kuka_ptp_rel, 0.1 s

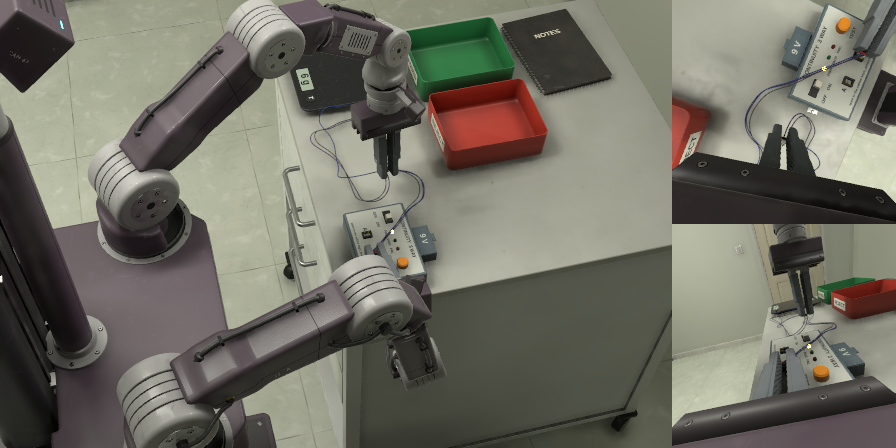R joints -12 71 96 98 74 13, 425 143 701, 0 97 -24, 100 0 0, 10. L joints 22 51 77 12 57 70, 491 311 710, 0 -19 -98, -99 -16 3, 10. Torso joints 607. Camera 142 -792 2083, 13 59 -80, 97 -23 -1

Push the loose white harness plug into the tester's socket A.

R: GRIP(0.4)
L: PTP_REL {A1 1.51, A2 -0.21, A3 0.68, A4 3.44, A5 2.03, A6 -3.95}
L: GRIP(0.0)
